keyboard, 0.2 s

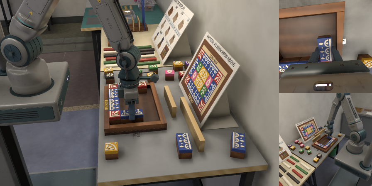R -46 591 840, 0 100 0, 11 0 -99, 41. Base. Camera 640, -1 52 86, 100 3 0

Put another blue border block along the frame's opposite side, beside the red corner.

> f1 z15
